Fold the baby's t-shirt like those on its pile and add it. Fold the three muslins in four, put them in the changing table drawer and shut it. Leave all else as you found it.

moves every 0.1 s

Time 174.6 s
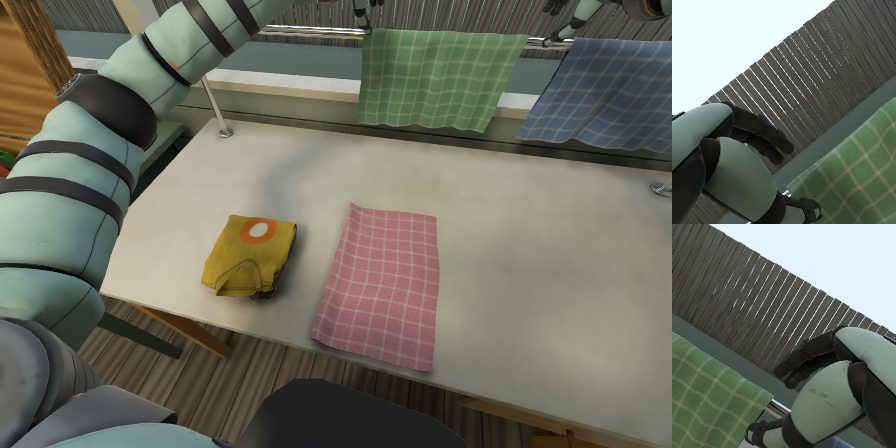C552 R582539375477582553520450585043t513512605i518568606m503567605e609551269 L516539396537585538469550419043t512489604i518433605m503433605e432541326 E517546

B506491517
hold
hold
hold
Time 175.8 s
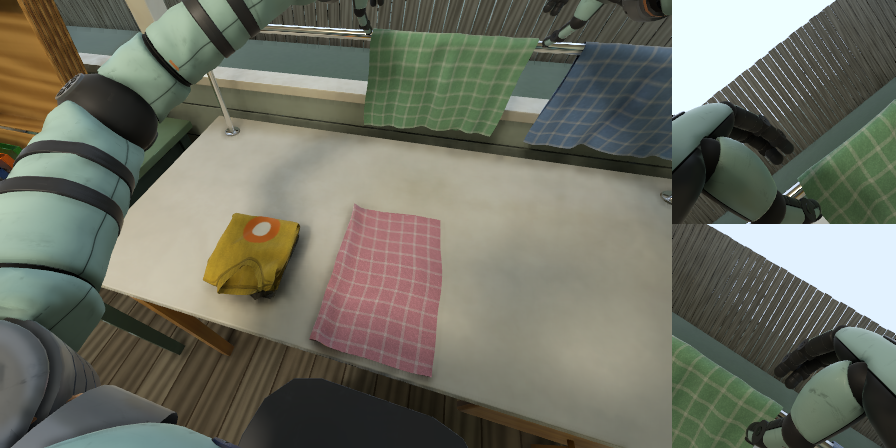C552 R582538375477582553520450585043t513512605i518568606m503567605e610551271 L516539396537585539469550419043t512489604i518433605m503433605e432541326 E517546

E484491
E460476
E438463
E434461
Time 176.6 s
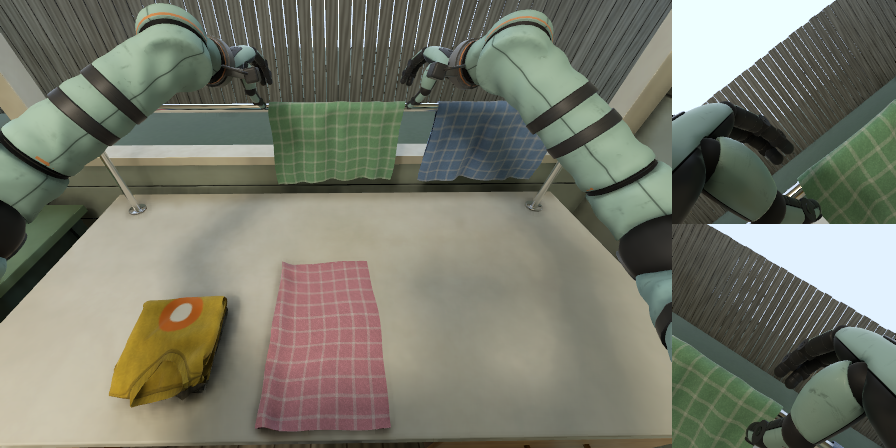C543 R536542390463582544494450587043t513512605i518568606m503567605e594554299 L467542391524585548494550414043t512489604i518433605m503433605e408544299 E500536

hold
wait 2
R501499503 L500499502
R503500508 L499500507
R504501512 L499501512
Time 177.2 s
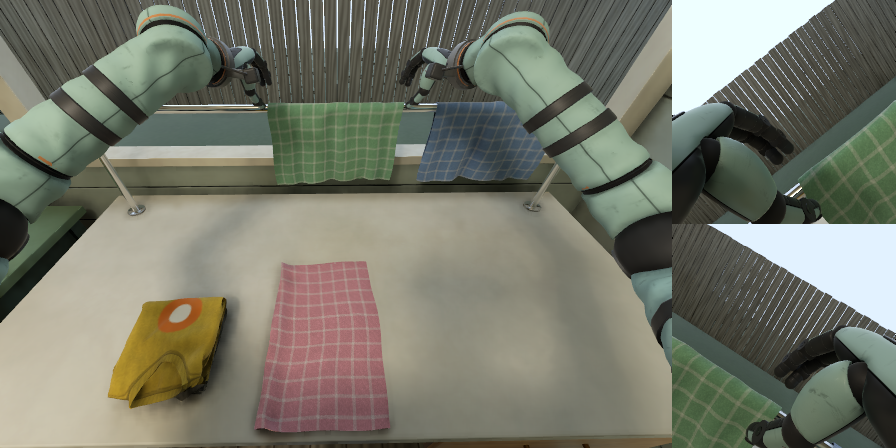C543 R536542392462582544494450587043t513512605i518568606m503567605e592553300 L466542392524585548494550414043t512489604i518433605m503433605e409545299 E500536

R504502515 L499501514
R503504516 L499503515
R502506516501500500500 L499505515
R501507515 L500506514
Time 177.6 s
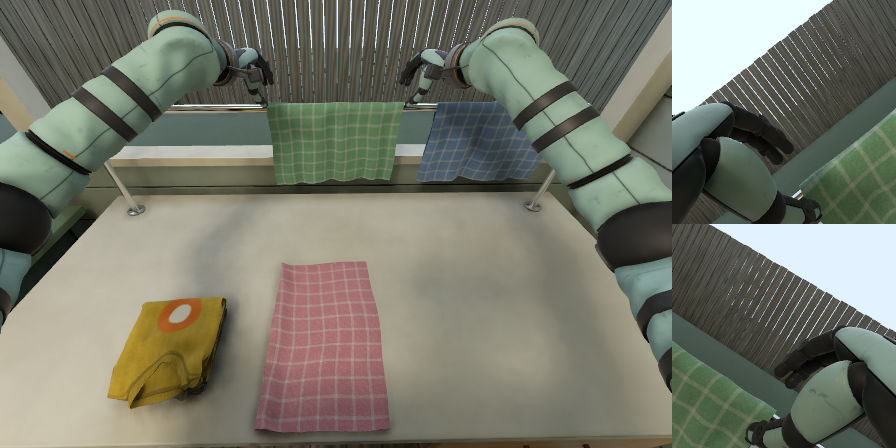C543 R538544400462582544494450587043t513512605i518568606m503567605e588553302 L466544399524585547494550414043t512489604i518433605m503433605e414545301 E500536

R500507514 L500507514
R499507513 L500508512
R499508511i500499500m500499500 L501508511t501499500m500501500
R498510510 L501509510
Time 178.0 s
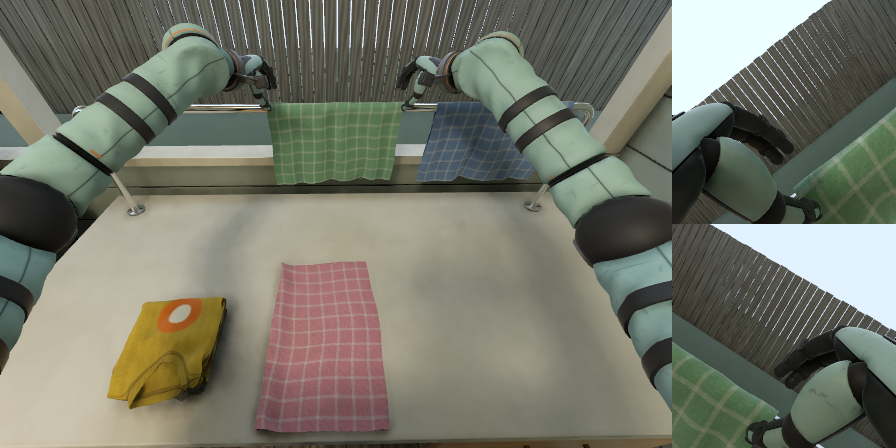C543 R538548406462581544493450586043t513512605i518568606m503567605e582553304 L466548406524585547494550414043t512489604i518433605m503433605e419546303 E500536

R497511509t500503500i500497500m500497500 L503511508t500497500i500503500m500503500
R495511507t500504500m500499500 L503512507t500497500i500502500m500501500
R493511504t500508499i500495499m500498499 L504512506t500492499i500505499m500502499
R494509502t500501500i500499500m500499500 L503510503t501500500i500501500m500501500
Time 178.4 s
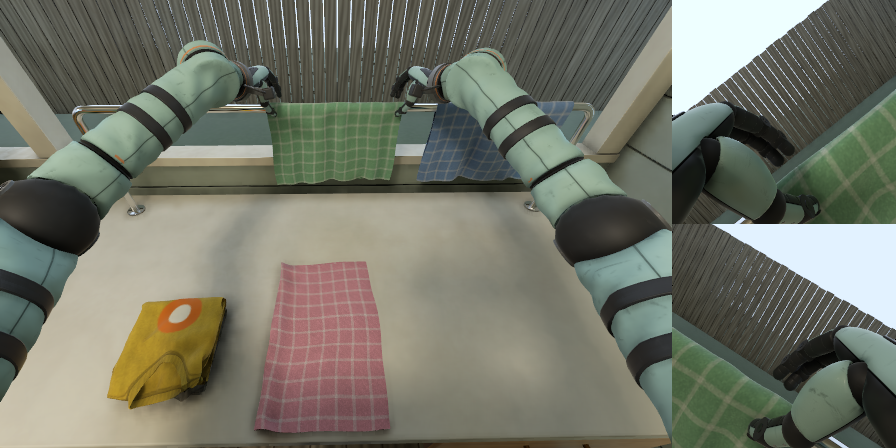C543 R535554410462581544494450586036t513516605i518564605m503565605e578553305 L468554410524585547494550414037t513485604i518436605m504435605e423548305 E500536

R495507501t500504500i500497500m500497500 L503507501t500497500i500503500m500502500
R497503499t500499500i500499500m500498500 L502503500t500501500i500501500
Lt500497500
Lt500493499i500504500m500502500
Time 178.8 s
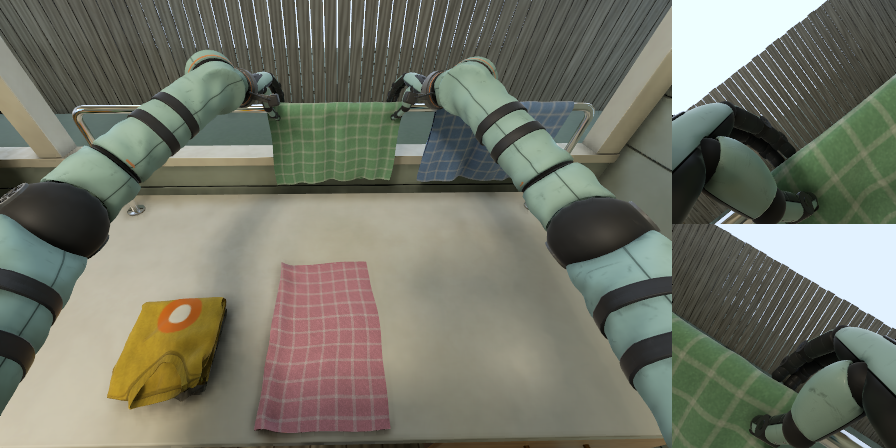C543 R534557411462581544494450586033t513517605i518562605m503563605e576554305 L468556411524585548494550414033t513483604i518438605m504437605e425549305 E500536

Rt500503500i500497500m500498500 L500498497t500499500i500502500m500502500
Rt500505500i500495500m500496500 Lt500497500i500504500m500505500
Rm500496500 Li500504500m500505500
Rt500505500i500495500m500496500 Lt500497500m500505500
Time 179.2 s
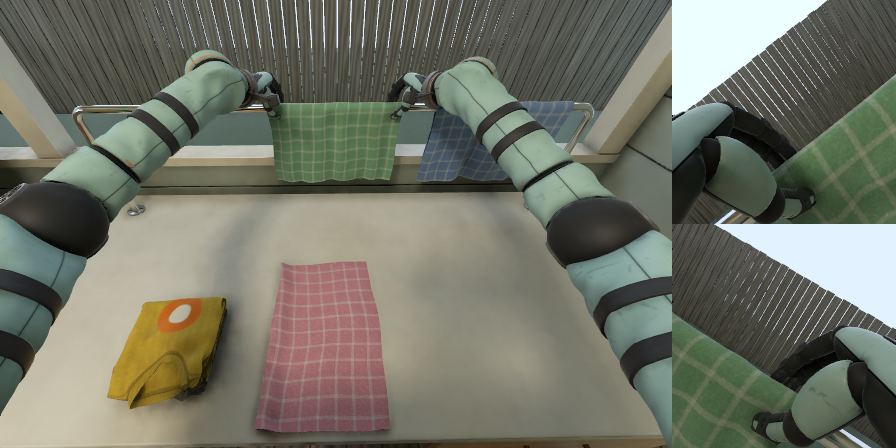C543 R534557411462581544494450586027t513520605i518559605m503560605e576554305 L468556411524585548494550414026t513480604i518441605m504440605e424549305 E500536

Rt500504500i500495500m500496500 Lt500497500i500504500m500505500
Rt500504500i500495500m500496500 Li500504500m500505500
Rt500504500i500494500m500496500 Lt500497500i500504500m500505500
Rt500505500i500493500m500495500 Lt500496500i500504500m500505500
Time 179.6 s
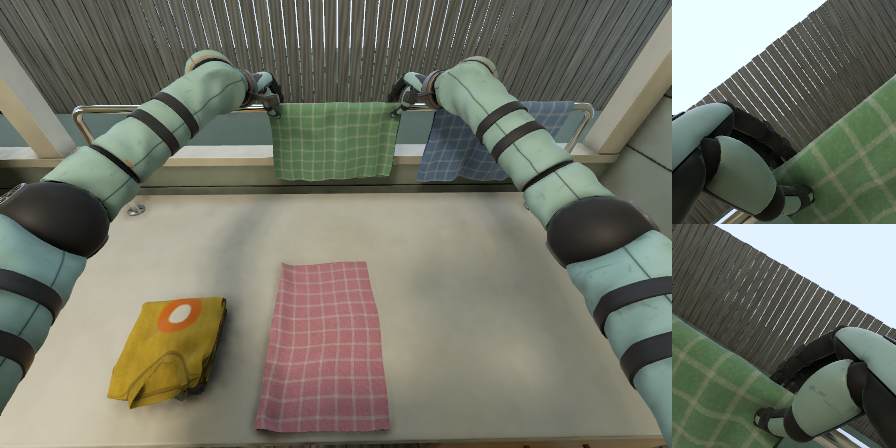C543 R534556411462581544494450586019t513523605i518555606m503555605e576554305 L468556411524585548494550414019t513478604i518446605m504447605e424549305 E500536

Rt500506500i500497499m500495500 Li500505500m500505500
Rt500502500m500494500 Lt500495500i500506500m500506499
Rt500505499i499493498m500498499 Lt500499500i500507500m500507499
Rt500509497i499490498m500496498 Lt500497500i500504499m500504499
